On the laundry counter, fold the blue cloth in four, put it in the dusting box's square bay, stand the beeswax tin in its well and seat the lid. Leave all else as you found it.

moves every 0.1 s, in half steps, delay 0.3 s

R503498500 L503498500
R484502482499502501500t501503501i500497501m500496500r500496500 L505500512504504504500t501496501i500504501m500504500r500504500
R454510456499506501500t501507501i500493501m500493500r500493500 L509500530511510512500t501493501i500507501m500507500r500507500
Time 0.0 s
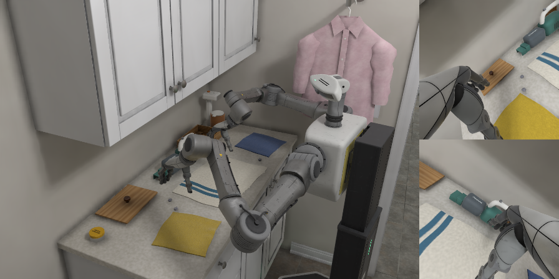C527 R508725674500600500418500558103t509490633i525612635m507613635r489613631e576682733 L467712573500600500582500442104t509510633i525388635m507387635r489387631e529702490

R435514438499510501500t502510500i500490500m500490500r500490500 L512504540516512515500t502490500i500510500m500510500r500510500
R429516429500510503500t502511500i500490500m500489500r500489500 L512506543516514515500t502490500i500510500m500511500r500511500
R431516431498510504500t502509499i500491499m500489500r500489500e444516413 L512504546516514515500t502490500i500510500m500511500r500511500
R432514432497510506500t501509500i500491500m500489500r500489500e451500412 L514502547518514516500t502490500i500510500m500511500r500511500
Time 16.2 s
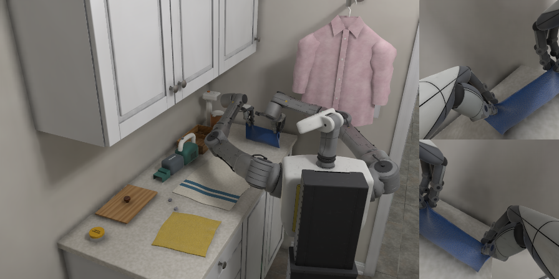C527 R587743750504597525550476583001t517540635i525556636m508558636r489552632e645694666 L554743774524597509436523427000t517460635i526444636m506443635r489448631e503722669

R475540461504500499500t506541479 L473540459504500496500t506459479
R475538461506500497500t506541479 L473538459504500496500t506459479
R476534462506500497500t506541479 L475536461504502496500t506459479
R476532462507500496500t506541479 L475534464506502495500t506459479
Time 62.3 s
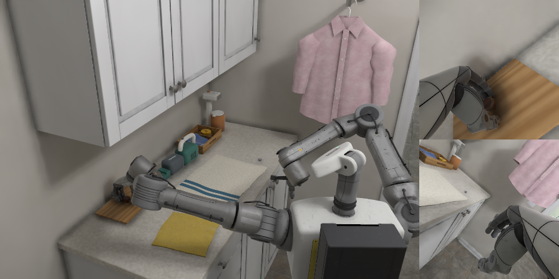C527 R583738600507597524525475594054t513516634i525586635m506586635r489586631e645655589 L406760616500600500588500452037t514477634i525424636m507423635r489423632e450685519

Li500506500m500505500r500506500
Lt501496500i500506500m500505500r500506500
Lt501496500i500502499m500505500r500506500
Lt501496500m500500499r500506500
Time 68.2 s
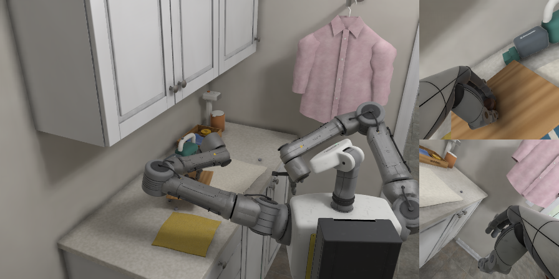C527 R589738612508597523530475592054t513516634i525586635m506586635r489586631e650655598 L479742633500600500596500472018t515469634i525435636m506434635r489441632e455687551

Lt498484496 B555498467
Lt498484495 B556497465
L503496497t498484495 B556497465
Lt498484495 B554498467
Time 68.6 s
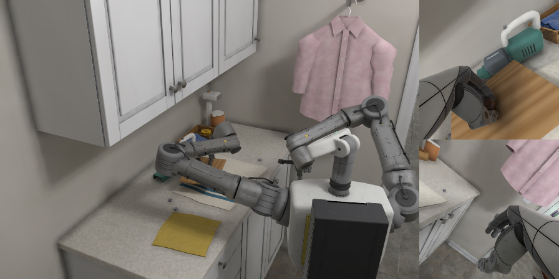C527 R602738634510597523538475589054t513516634i525586635m506586635r489586631e662655614 L494742665500600500593500463018t515469634i525435636m506434635r489441632e463687585

Lt498484495 B550498470
Lt498484495 B545498473
Lt498484496 B539499477
Lt498484496 B531499481
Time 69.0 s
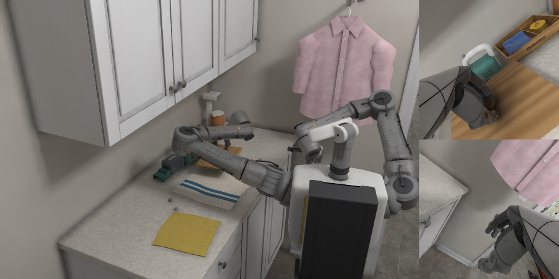C527 R618738656512597521546476585054t513516634i525586635m506586635r489586631e676655630 L514742698500600499589500454018t515469634i525435636m506434635r489441632e475686621

Lt497484496 B522499486
Lt497484495 B513500492
Lt497484495
Lt497484495
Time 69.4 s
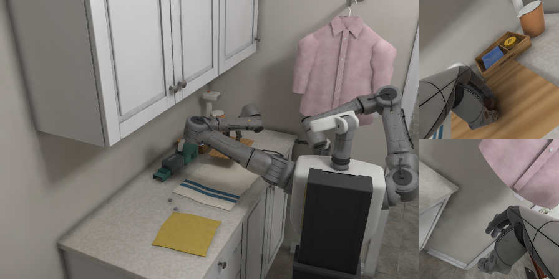C527 R630738669513597521552476582054t513516634i525586635m506586635r489586631e685655639 L529742717500600499586500449018t515469634i525435636m506434635r489441632e484686641

Lt497484495
Lt497484495
Lt497484496
Lt497485496
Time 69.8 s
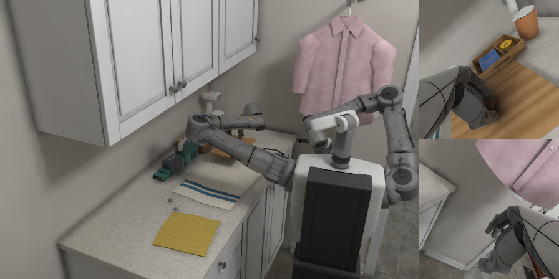C527 R629737669513597521552475582054t513516634i525586635m506586635r489586631e685655640 L528742717500600500586500449018t515469634i525435636m506434635r489441632e484686643

Lt497485496i499512496
Lt497484495
Lt497484495
Lt497484495i498511496
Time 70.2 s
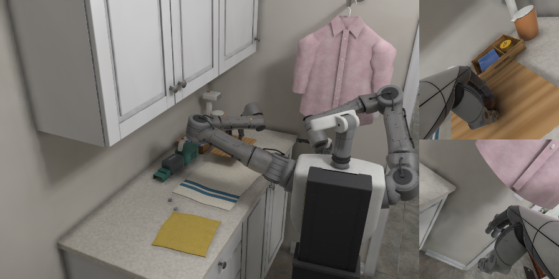C527 R630738669513597521552475582054t513516634i525586635m506586635r489586631e686655640 L529742717500600500586500449018t515469634i525436636m506434635r489441632e485687643

L503496500t497484495
L502496528t497484496
L502496564t497484496
L502500585501500501500t497484495
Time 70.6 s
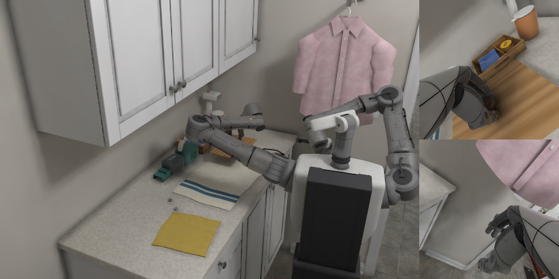C527 R630738669513597521552475582054t513516634i525586635m506586635r489586631e685655640 L529742718500600500586500449018t515469634i526436636m506434635r489441632e485687643

L503500589t497484495
L492498586t497484495
L480496581504500502500t497484495
L459496568t497484496
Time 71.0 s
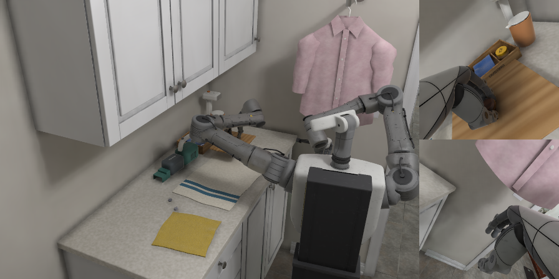C527 R630738670513597521552475582054t513516634i525586635m506586635r489586631e685655640 L528743734500600499586500449018t515469634i526436636m506434635r489441632e490692654

L440496553t497484496
L426496544t497484496e500500500
L423496538t497484495
L422494536t497484495
